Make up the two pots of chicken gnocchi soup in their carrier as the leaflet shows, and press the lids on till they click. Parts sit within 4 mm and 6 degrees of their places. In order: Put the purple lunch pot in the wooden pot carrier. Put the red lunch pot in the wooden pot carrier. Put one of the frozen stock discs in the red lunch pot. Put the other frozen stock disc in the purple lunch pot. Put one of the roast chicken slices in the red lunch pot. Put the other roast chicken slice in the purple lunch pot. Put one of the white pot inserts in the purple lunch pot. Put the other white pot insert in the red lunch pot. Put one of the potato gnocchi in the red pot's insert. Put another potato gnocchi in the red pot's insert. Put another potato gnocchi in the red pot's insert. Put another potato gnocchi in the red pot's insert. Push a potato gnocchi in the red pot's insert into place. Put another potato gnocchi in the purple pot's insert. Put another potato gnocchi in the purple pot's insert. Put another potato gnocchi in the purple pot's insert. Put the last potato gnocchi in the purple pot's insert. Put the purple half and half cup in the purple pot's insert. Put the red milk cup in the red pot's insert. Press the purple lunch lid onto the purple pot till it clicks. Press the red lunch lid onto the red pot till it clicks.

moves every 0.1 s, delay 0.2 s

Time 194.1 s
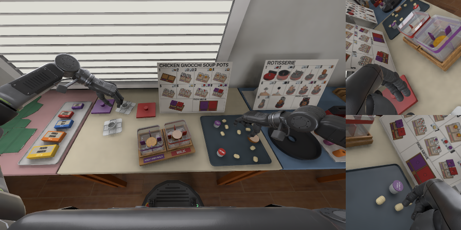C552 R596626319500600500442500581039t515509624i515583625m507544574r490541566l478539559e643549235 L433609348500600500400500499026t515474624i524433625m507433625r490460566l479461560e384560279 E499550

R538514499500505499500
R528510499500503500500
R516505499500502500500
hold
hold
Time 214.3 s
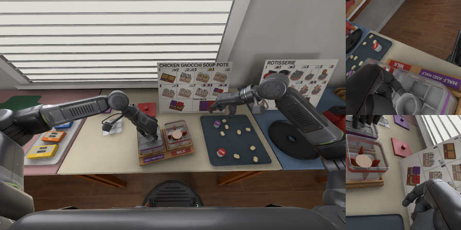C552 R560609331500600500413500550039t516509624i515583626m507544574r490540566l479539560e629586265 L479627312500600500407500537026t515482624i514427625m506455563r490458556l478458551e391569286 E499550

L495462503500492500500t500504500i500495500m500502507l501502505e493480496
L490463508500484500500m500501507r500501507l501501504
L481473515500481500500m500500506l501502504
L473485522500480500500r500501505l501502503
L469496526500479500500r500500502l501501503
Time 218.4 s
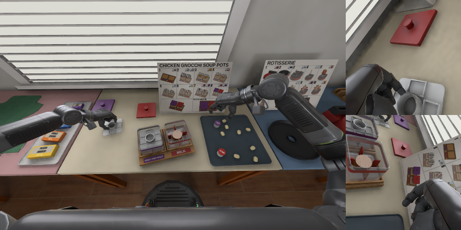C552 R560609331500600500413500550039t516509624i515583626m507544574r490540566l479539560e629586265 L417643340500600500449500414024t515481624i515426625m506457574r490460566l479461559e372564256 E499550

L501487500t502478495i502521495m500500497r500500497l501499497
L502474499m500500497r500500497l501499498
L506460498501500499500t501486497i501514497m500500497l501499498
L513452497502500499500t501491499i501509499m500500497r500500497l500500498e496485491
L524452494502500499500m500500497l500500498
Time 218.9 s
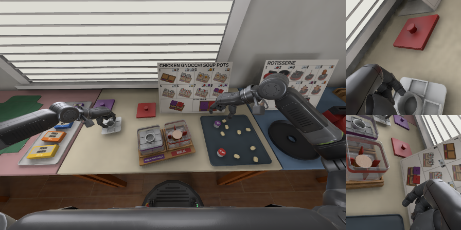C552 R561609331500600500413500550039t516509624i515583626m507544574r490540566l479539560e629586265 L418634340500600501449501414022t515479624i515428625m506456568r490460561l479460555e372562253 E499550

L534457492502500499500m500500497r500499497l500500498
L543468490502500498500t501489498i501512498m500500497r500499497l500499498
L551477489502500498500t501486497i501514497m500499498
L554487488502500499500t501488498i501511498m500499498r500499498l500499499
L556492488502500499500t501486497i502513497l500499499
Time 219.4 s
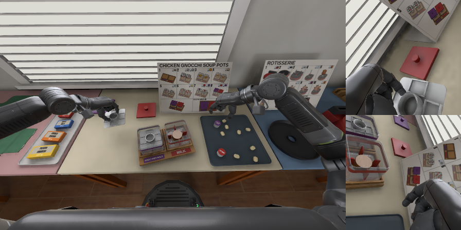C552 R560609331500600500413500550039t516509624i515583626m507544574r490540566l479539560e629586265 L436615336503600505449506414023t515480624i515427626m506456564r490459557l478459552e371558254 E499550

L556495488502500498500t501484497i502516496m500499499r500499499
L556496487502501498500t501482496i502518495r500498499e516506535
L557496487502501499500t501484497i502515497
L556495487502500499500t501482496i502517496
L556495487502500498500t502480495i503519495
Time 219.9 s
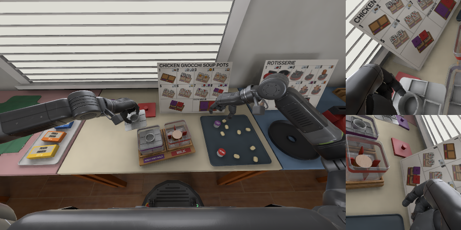C552 R560609331500600500413500550039t516509624i515583626m507544574r490540566l479539560e629586265 L465612330504600509449510415023t515480624i515428625m506455563r490457556l478458551e379562271 E499550

L556495487502500498500t502479495i503520495
L556496487502500499500t502477494i503522494e542511545
L556496487503500499500t501484497i501515497e548510544
L553499488503500499500t500490498i500510498e550511538
L548502488502500499500e548513530
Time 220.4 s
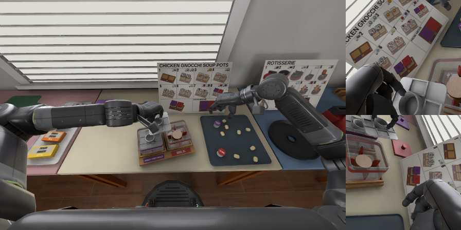C552 R560609331500600500413500550039t516509624i515583626m507544574r490540566l479539560e629586265 L494610323507599513449514415023t515479624i515428625m506455563r490457556l478458551e399568294 E499550

L537506490e539513520
L525510493501500499500e527512511
L512508496
hold
hold
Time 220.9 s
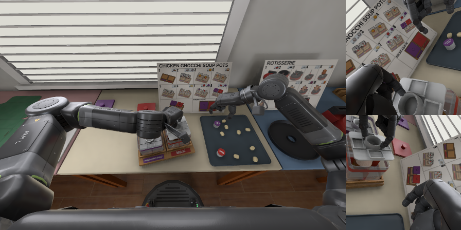C552 R560609331500600500413500550039t516509624i515583626m507544574r490540566l479539560e628586265 L511614320508599515449517415023t515479624i514428625m506455563r490457556l478458551e416574303 E499550

hold
hold
L498499501501501499500
L496499503501501498500
L496503502
L498506500
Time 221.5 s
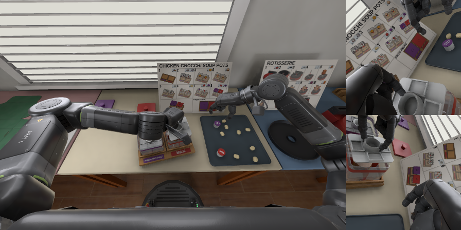C552 R560609331500600500413500550039t516509624i515583626m507544574r490540566l479539560e629586265 L511614320509598516449518416023t515479624i514428625m506455563r490457556l478458551e414575303 E499550

L499507498500500499500
L499505498
L498504497499500500500
L497502497498500501500
L498502498496500502500
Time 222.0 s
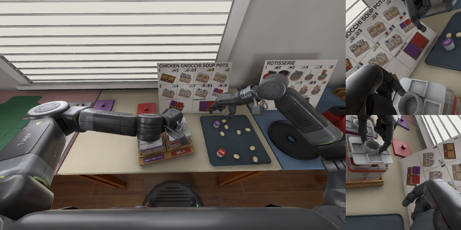C552 R560609331500600500413500550039t516509624i515583626m507544574r490540566l479539560e629586265 L511617320511598515449519416023t515479624i514428625m506455563r490457556l478458551e413577301 E499550

L499502500495500503500
L501504501493500505500
L501505503492500505500
L501506503493500504500
L501507502496500502500
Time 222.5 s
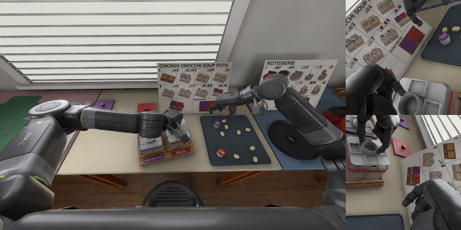C552 R560609331500600500413500550039t516509624i515583626m507544574r490540566l479539560e629586265 L511619320505600506448508415023t515479624i514428625m506455563r490457556l478458551e416575303 E499550

L500511500498500501500
L499514499
L498513499
L499510499e500503500
hold
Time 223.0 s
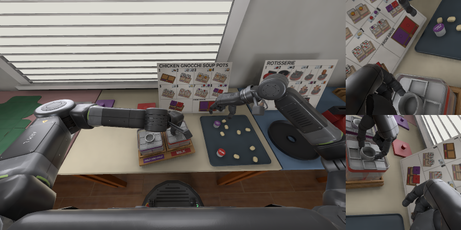C552 R560609331500600500413500550039t516509624i515583626m507544574r490540566l479539560e629586265 L511625321502600500448501414023t515479624i514428625m506455563r490457556l478458551e417578303 E499550

hold
Lt500488498i502511498
Lt500489498
hold
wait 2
L498500499
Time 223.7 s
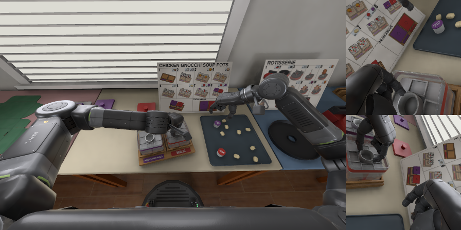C552 R560609331500600500413500550039t516509624i515583626m507544574r490540566l479539560e629586265 L511627320502600501448501414023t515479624i515428625m506455563r490457556l478458551e417577303 E499550

hold
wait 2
R510504494500494500500t500505500i500495500 Lt500495499i501505499
R521510488500487500500t500511500i500489500 Lt501500500i500501500
R528514484500483500500t500507500i500493500 Lt500501500i500499500
R529515483500482500500t500505499i501496499r500500499l500500499 Lt500502500i500498500
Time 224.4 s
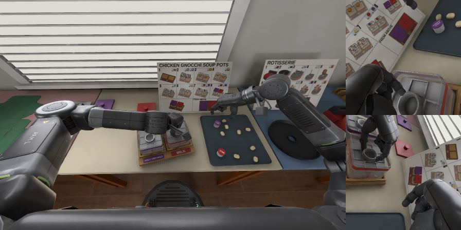C552 R565611329500600500409500542033t516513625i515579626m507544574r490540566l479539560e631585261 L511627320502600501448501414024t515480624i515427625m506455563r490457556l478458551e417577303 E499550

R530515483500481499500t499499500i500497500r499500500l500499500 Lt500502500i500498500
R530515483500481499500t500503500r500500501 L499497499t500503500i500497500
R531515483500481500500t500503500r500500501l500500501 L499486499t500505500i500494500m500501504r500502504l500501503
R531515483500481500500t500504500i500497500r501500500 L498472500i500495500m500502507
R531515483500481499500t500508499i501492498m500500498r500500497l500501498 L495459502500503500500m500502508r500502507l501502506
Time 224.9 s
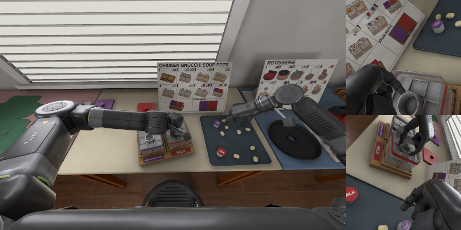C552 R580619320500600500401500510024t515519624i515573626m507544574r490540567l478539560e636581252 L510625320502600501448501414030t515484624i515423625m506455563r490457556l478458551e417576303 E499550

R530516483500481499500t500501500i500501500m499500500r500500499l501500500 L488453504500506500500m500500507l500501503
R531516483499480499500i500503500 L475457507500508500500m500500505l500500503e471469491
R531515483499480500500r500500501 L462467512500508501500r500500502l500500502
R530515483500481499500m500500501 L454480515500509500500r500500502
R530515483500482499500 L450490517500509500500
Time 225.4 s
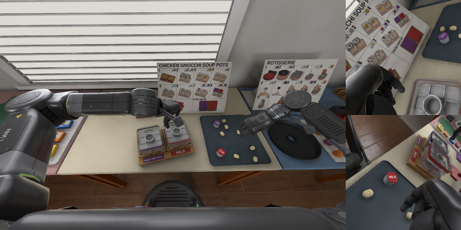C552 R597628312500600500403500476021t515522624i516572625m506544574r490540566l479539560e637578248 L501606324501600501440501420033t515486624i515420625m506457574r490459564l478460557e406564300 E499550

R526513485500484499500 L448499517500508500500r500500502l500500501
R521510489500486500500 L449503518500508500500
R512505494 L449505518500509500500
R504501498 L448505518500509501500l501501501
L447504518500508501500
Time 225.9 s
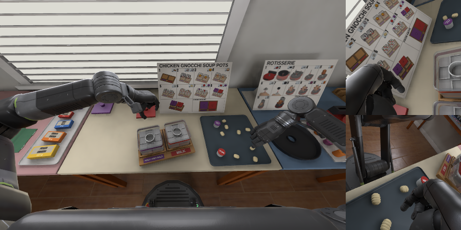C552 R609634306499600501412500452022t515521624i516573625m506544574r490540566l479539560e638577246 L476605333501600501428501430033t515487624i515420625m506457574r490459566l478460559e386562283 E499550

R499499499 L448504518500508500500
L449505517500509500500e487498479
L449505518500509501500e491498485
L450504518500508501500e493498488
R500499500500499500500 L454504516500508501500
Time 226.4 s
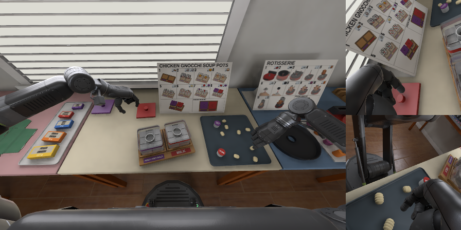C552 R610634305500600500412500452022t515521624i516573625m506544574r490540566l479539560e639577246 L450607342501600500419501442033t515487624i515420625m506457574r490459566l479461560e378561271 E499550

L463503512501507500500
L472503509501505500500
L485501504
hold
L500499500
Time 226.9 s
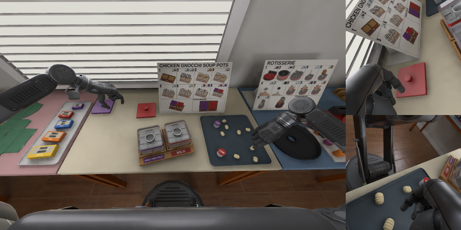C552 R610634305500600500413500451022t515521624i516573625m506544574r490540566l479539560e639577246 L433609348501600501413501450033t515487624i515420625m506457574r490459566l479461559e377561269 E499550

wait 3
R499499500
L500499500
R499500500
hold
hold
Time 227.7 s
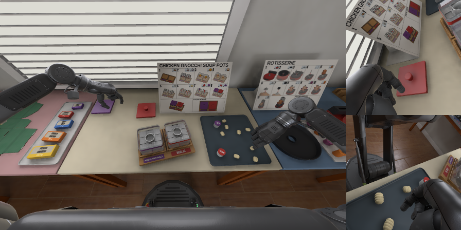C552 R609634305500600500413500451022t515521624i516573625m506544574r490540566l479539560e639577246 L433609349500600501413501450033t515487624i515420625m506457574r490459566l479461560e377561269 E499550

R500499500
hold
R500506500
R500518500500501499500
R500525500
R500523500
R499515500500500500500
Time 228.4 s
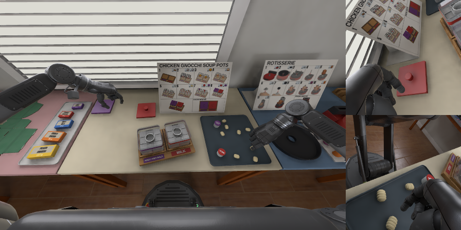C552 R610640306501600500412501452022t515521624i516573625m506544574r490540566l479539560e638580247 L433609349500600501413501450033t515487624i515420625m506457574r490459566l479461560e377561269 E499550

R500506499
hold
hold
Ri499499500
Rt500503500i500498500
Rt500508500i500493500
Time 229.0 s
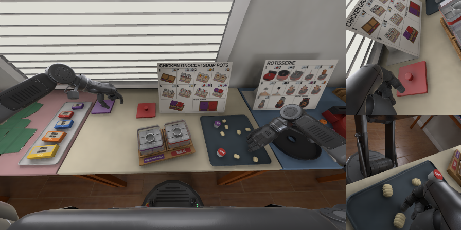C552 R610645306501600500412500452021t515521624i515573625m506544574r490540566l479539560e637582247 L433609349500600501413501450033t515487624i515420625m506457574r490459566l479461560e377561269 E499550

Rt499511500i500489500
Rt500502500i500495500
Rt500504499i500495499m500500498r500500499l500500498
Rt501504498m500500497r500500497l500500497
Rt501507499i501495499m500500497
Rm500500497r500500497l500500497
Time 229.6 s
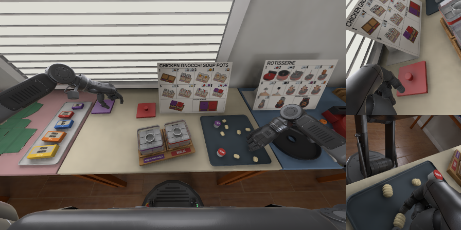C552 R610645306501600500412500452011t515528624i515566625m506544573r490540565l479539559e637582247 L433609349500600501413501450033t515487624i515420625m506457574r490459566l479461560e377561269 E499550

R499498500m500500497r500500497
R498488500500501500500t500505499i500495499m500500497l500501498
R494475500m500500497r500501498
R482466501500502500500
R467464502500503500500m500500498r500501499l500501499
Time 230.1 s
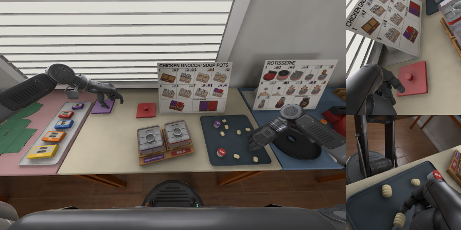C552 R609642306500600500412500453010t515529624i515566626m506544569r490540561l479540555e638580247 L433609349500600501413501450033t515487624i515420625m506457574r490459566l479461560e377561269 E499550

R455469502500504500500
R449477503500504500500
R444483503500504501500
R443487503500504501500
R443488503500504501500
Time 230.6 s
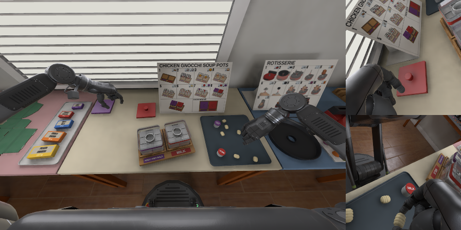C552 R589627307501600500409501458010t515529624i515566625m506544566r490541560l478541554e636583251 L433609349500600501413501450033t515487624i515420625m506457574r490459566l479461560e377561269 E499550

R442488503500504500500
R442488503500504500500e479518530
R443489503500504501500
R443489503500504501500
R442489503500504501500
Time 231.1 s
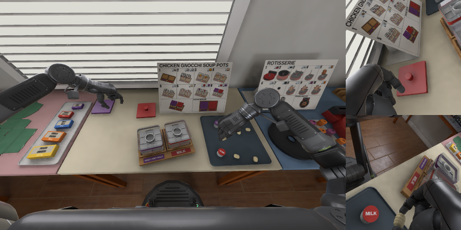C552 R560621309501600500407501464010t515529624i515566625m506544566r490541560l478541554e626592266 L433609349500600501413501450033t515487624i515420625m506457574r490459566l479461560e377561269 E499550

R443489503500504500500
R443489503500505500500
R445491502501504501500 L501499499
R449496502501504501500
R460503501
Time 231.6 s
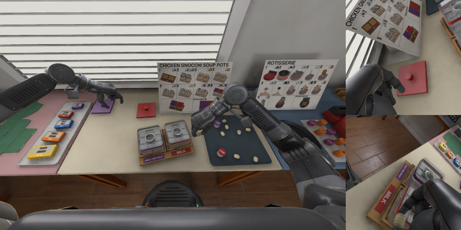C552 R530616311501600499404501472010t515529624i515566625m506544566r490541560l478541554e607599283 L433609348500600501413501450033t515487624i515420625m506457574r490459566l479461560e378561269 E499550

R473507501500502501500
R488506500
R497502499
hold
hold
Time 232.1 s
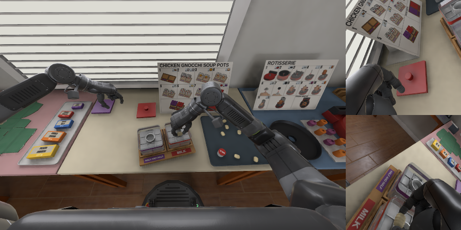C552 R514618312501600499403500475010t515529624i515566625m506544566r490541560l478541554e598602288 L433609348501600501413501450033t515487624i515420625m506457574r490459566l479461560e378561269 E499550

hold
hold
hold
R503499499
hold
hold
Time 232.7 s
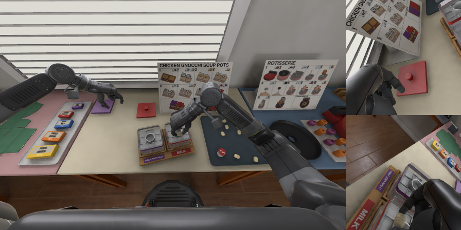C552 R514618312500600499403500475010t515529624i515566625m506544566r490541560l478541554e598602288 L433609348501600501413501450033t515487624i515420625m506457574r490459566l479461560e378561269 E499550

hold
R501509497501501500500
R501518496
R502520497
R502516499
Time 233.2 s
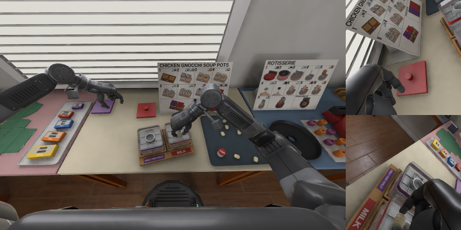C552 R514621311500600500403500476010t515529624i515566625m506544566r490541560l478541554e599603286 L433609348501600501413501450033t515487624i515420625m506457574r490459566l479461560e378561269 E499550

R501513499
R501509499
R501504499
hold
hold
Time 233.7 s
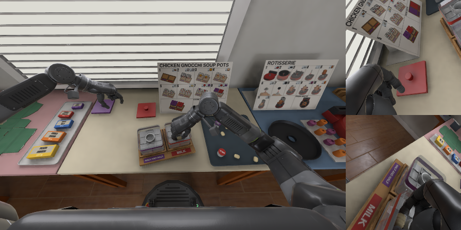C552 R515627311500600500403500476010t515529624i515566625m506544566r490541560l478541554e599605283 L433609348501600501413501450033t515487624i515420625m506457574r490459566l479461560e378561269 E499550

Rt500504499i501496499r500501499
R501500499500501500500t500501500i500499500r500500499
Rt500499500i500501500r500499500
Rt500499500r500499501
Rt500498500i500503500
R501497500t500498500i500503500
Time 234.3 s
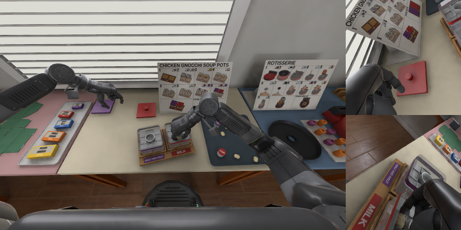C552 R515628311500600500403500477012t515528625i515567625m506544566r490540559l478541554e600606283 L433609348501600501413501450033t515487624i515420625m506457574r490459566l479461560e378561269 E499550

R501485499t500496500i500505500
R502470499t500496500m500500501r500500501l500500501
R507456498501503500500i500501500m500500504r500500502l500500502
R515453496500507500500m500500506r500500504
R531466492500510500500m500500506r500500504l500500502
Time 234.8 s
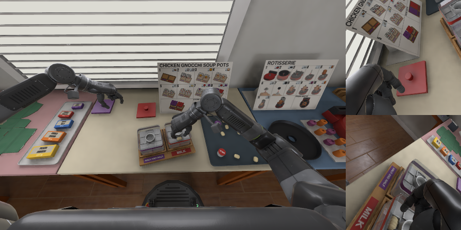C552 R516617311500600501402501478019t515523624i515572625m506544568r490540561l478541555e600602287 L433609348501600501413501450033t515487624i515420625m506457574r490459566l479461560e378561269 E499550

R546486489500511500500m500500502
R554504487500512500500m500500502r500500502l500500502
R554515487499511500500
R552521487499511500500m500500502l501498503
R550522488500511500500
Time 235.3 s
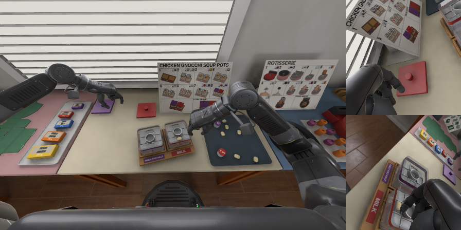C552 R537611306500600501400500498019t515523624i515571625m506543573r490540565l478541558e620596272 L433609348501600501413501450033t515487624i515420625m506457574r490459566l479461560e377561269 E499550

R551523488500511500500r500500501l500499501
R551523488500511500500
R549522489500510500500
R547522489500510500500l501500500
R544521489500509500500
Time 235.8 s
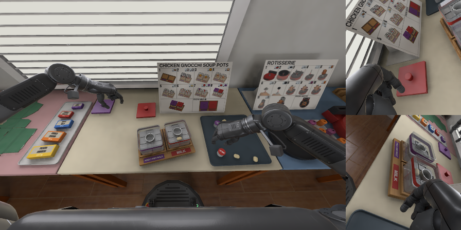C552 R563623300500600500401500517019t515523624i515571625m506543574r490540566l478539559e639577242 L433609349501600501413501450033t515487624i515420625m506457574r490459566l479461560e377561269 E499550

R541519490500509500500e504408498
R537516493500508499500
R532513496500508499500
R521509496500505500500
R510504497
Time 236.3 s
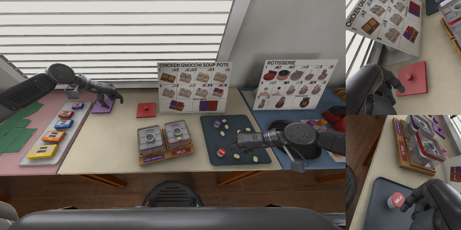C552 R583633295500600500405500532019t515523624i515571625m506543574r490540566l479539559e643541237 L433609348500600501413501450033t515487624i515420625m506457574r490459566l479461560e377561269 E499550

hold
R500499500500500499500
hold
hold
R499513501t501498500i500501500
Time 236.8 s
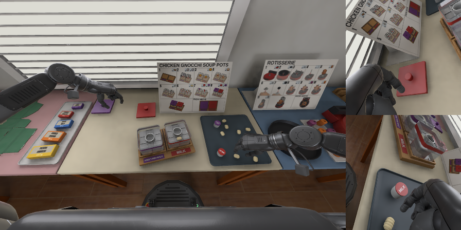C552 R586634295500600500406500534019t515523624i515571625m506543574r490540566l479539559e642540237 L433608349500600501413501450033t515487624i515420625m506457574r490459566l479461560e377561269 E499550

R498525502
R498527501t500499500
R500520501500501500500
R500511500
hold
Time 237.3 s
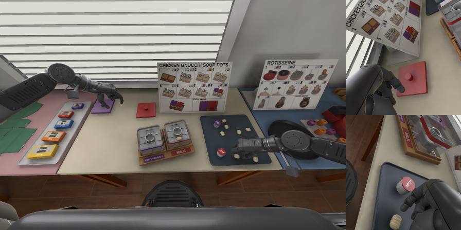C552 R585643295500600500406500534021t515521624i515572626m506543574r490540566l479539559e643551237 L433608348500600501413501450033t515487624i515420625m506457574r490459566l479461560e377561269 E499550

hold
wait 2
Rt500506500i500495500
Rt500512500i500489500
Rt500504499i500496499r500500499
Rt501506498i501493498m500500497r500500497l500500498
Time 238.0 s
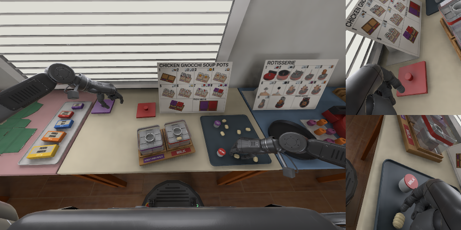C552 R585644295500600500406500535017t515524625i515570626m506543574r490540566l479539559e643552237 L433608349500600501413501450033t515487624i515420625m506457574r490459566l479461560e377561269 E499550

Rt501505498i501494498
Rt500507499m500500497r500500497l500500497
Rm500500497r500500497
R500498500500501500500m500500497l500500498
R498488500500503500500t501505499m500500497r499500497l500501498
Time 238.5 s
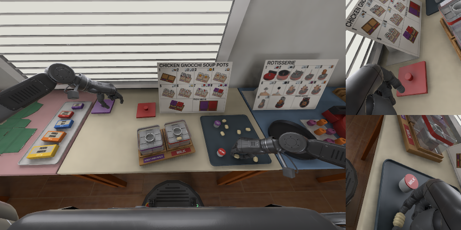C552 R585644295500600500406500535010t515529624i516565625m506544571r491540563l479539557e643552237 L433608349500600501413501450033t515487624i515420625m506457574r490459566l479461560e377561269 E499550

R495475502500506500500m500500497r499501498
R485466507500511500500
R474464511500515500500e495473511
R472473510500513500500e496484513
R476484508500510501500e499503508
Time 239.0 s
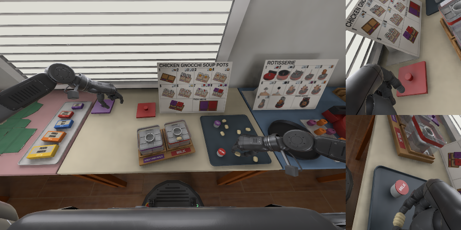C552 R581634297500600500411500545010t515529624i516566625m507544567r490541560l478540554e642541239 L433608349500600501413501450033t515487624i515420625m506457574r490459566l479461560e377561269 E499550

R479490507500508501500e504529497
R482490508500508501500e506556486
R483490508500509501500e501584478
R478490510500510500500e491593490
R473491511500511500500e481583508
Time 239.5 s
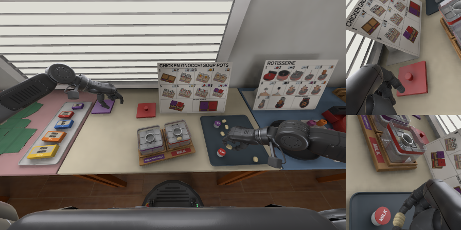C552 R570627301500600500420500560010t515529624i516566625m507544567r490541560l478540554e643560236 L433609349500600501413501450033t515487624i515420625m506457574r490459566l479461560e377561269 E499550

R468490514500511500500
R463489515500513500500
R455487518500516499500
R449486521500519499500
R447485522500520500500
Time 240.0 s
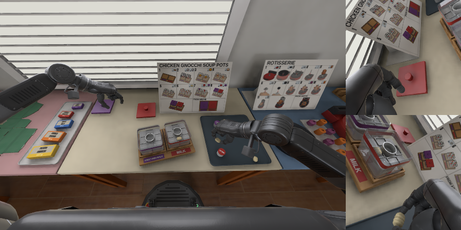C552 R554622308499600500434500575010t515529624i516566625m507544567r490541560l478540554e629597250 L433609349500600501413501450033t515487624i515420625m506457574r490459566l479461560e377561269 E499550

R449486521500519500500
R450488519500518500500
R457495516500516500500
R468503512501513500500
R482506507501509500500
